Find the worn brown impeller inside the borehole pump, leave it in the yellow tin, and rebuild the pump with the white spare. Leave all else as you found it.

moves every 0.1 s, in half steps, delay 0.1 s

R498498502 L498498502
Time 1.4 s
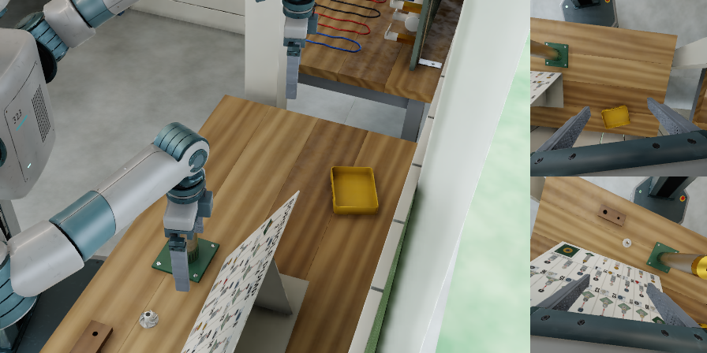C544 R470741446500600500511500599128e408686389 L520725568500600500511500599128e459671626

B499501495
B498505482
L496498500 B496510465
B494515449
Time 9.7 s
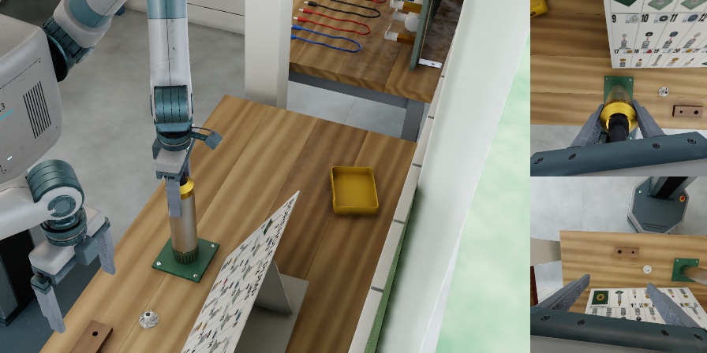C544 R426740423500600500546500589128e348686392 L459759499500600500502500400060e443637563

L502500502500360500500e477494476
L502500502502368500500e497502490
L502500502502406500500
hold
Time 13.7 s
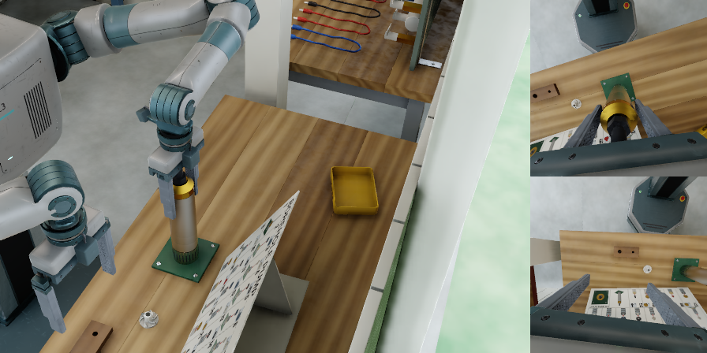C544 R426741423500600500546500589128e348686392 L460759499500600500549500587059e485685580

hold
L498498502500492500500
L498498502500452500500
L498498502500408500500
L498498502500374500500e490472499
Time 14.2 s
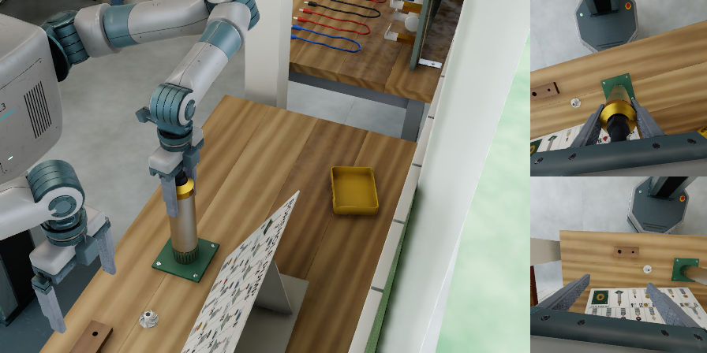C544 R426741423500600500546500589128e348686392 L460759499500600500537500593060e484684580

L498498502500362500500
L498498502500358500500e483460496
L498498500500358500500
L498498500500358500500
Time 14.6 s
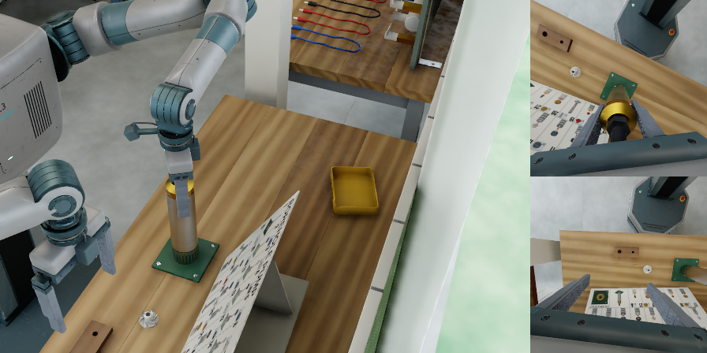C544 R426741423500600500546500589128e348686392 L460759499500600500459500591060e482678580

L500498500500358500500e481462492
L500500500500358500500
L500500500500358500500
L500500500500358500500e475456489
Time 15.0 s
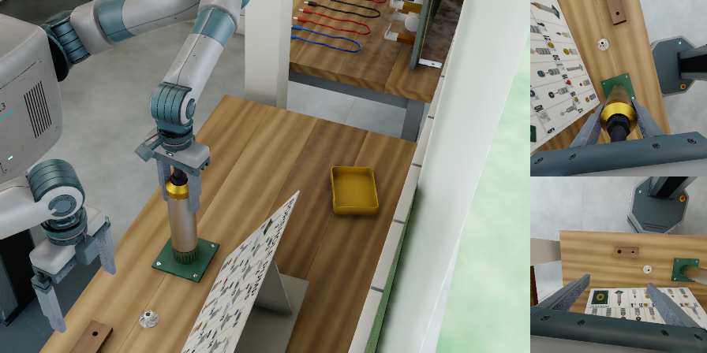C544 R426740423500600500546500589128e348686392 L460759500500600500405500531060e478671580

L500500500500356500500
L500500500500356500500
L500500500500356500500e466452484
L502500500500358500500
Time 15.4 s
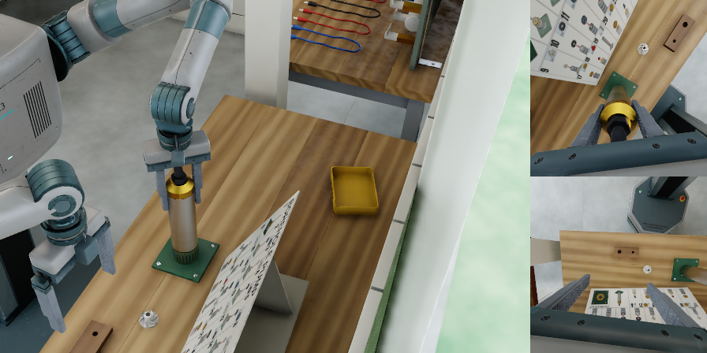C544 R426741423500600500546500589128e348686392 L460759500500600500414500449060e473662578

L502500500500358500500
L502500500500358500500
L502500500500358500500e453448473
L502500500500358500500
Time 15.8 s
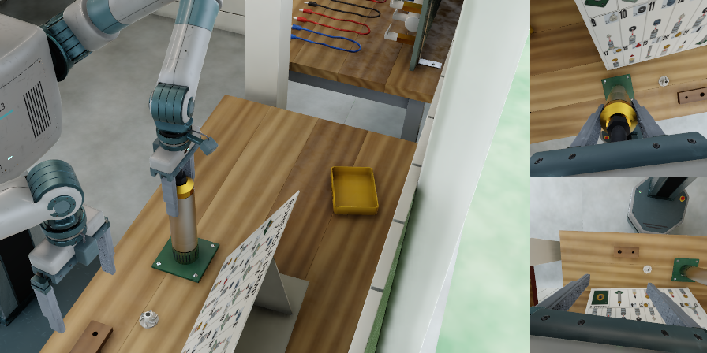C544 R426740423500600500546500589128e348686392 L459759499500600500480500402060e466654575

L502500502500358500500
L502500502500358500500
L502500502500364500500
L502500502500404500500
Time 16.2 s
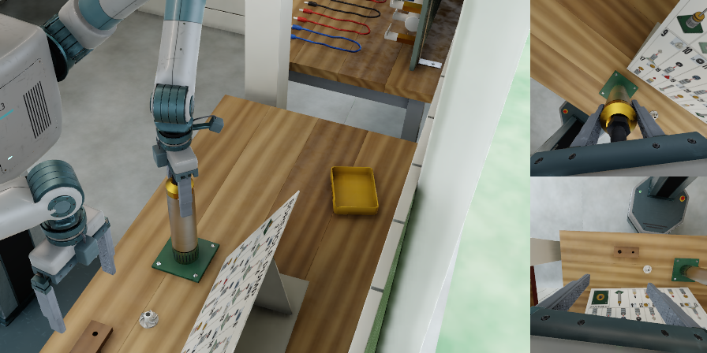C544 R426741423500600500546500589128e348686392 L459759499499600500559500419060e456645571

L502500502502448500500
hold
hold
hold
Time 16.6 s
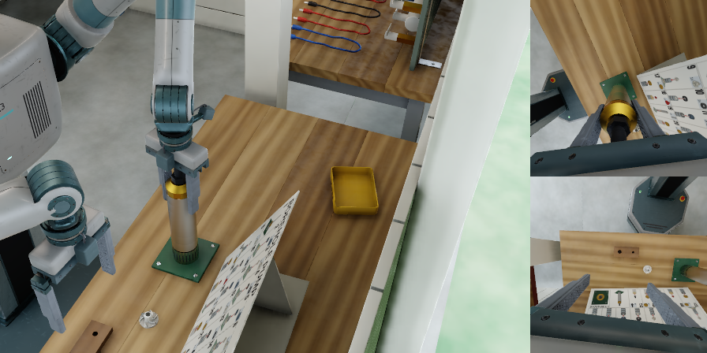C544 R426741423500600500546500589128e348686392 L459759499499600499582500442060e453642569

hold
L502500504502500500514
hold
hold
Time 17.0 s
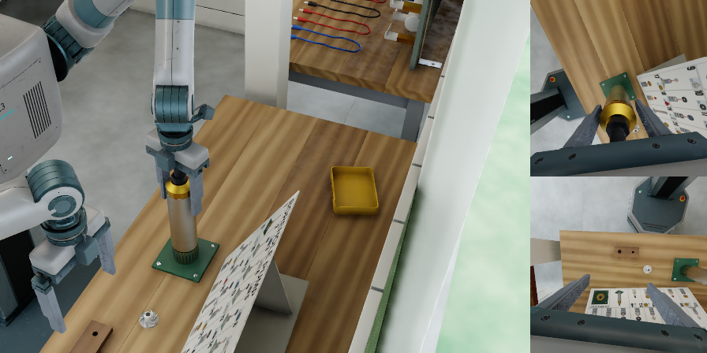C544 R426741423500600500546500589128e348686392 L460759499499600500582500443074e453642569

hold
L496498502500526500500
L496498502500572500500e551542525
L498500502500612500500
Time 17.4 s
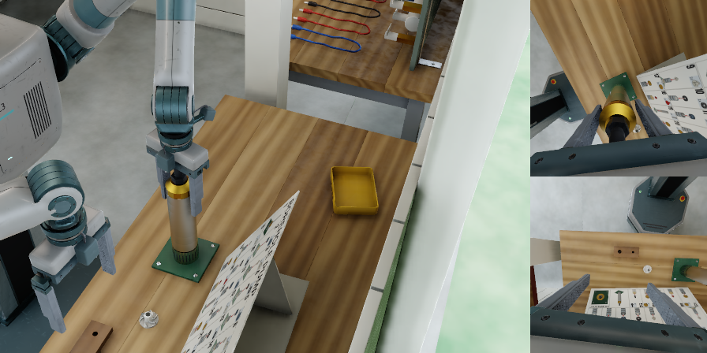C544 R426740423500600500546500589128e348686392 L459759499500600500573501432074e455644570

L502500504498634500500
L502500504498640500500
L498498502498642500500
L496498502500642500500
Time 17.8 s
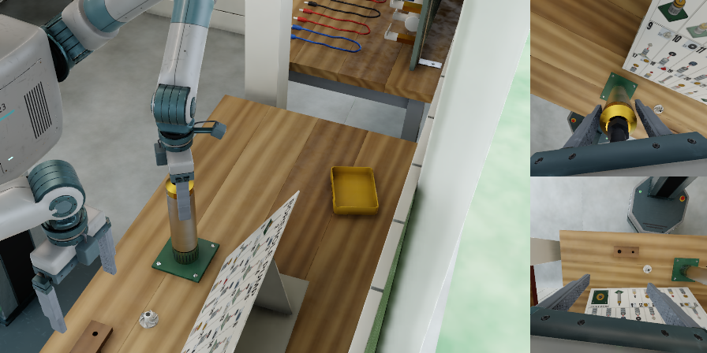C544 R426741423500600500546500589128e348686392 L460759499499600500502500400074e467655576

L498498502500642500500
L500498502500642500500
L500498502498642500500e535552508
L500498502498642500500
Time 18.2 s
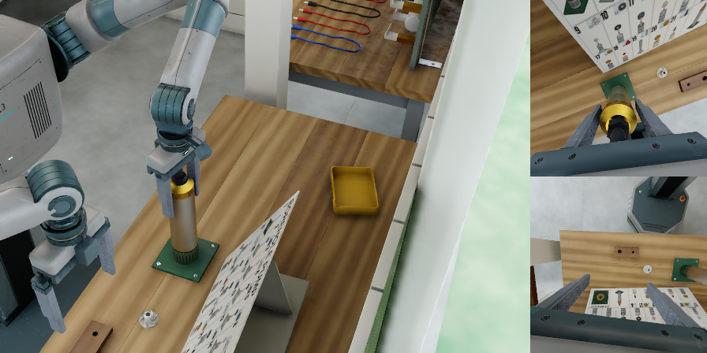C544 R426741423500600500546500589128e348686392 L460759499500600501427500432074e474664578

L498500504500642500500
L498500504500642500500
L500500502500642500500e525548503
L500498502500642500500
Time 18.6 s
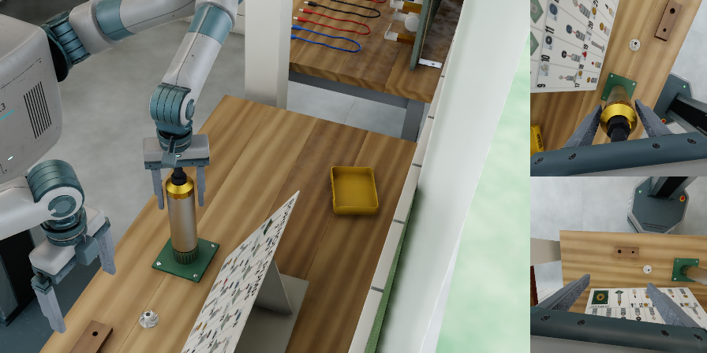C544 R426741423500600500546500589128e348686392 L460759499500600500400500508074e479672580

L498498502500642500500
L498498502500642500500e520544502
L498498502500642500500
L500500502500642500500
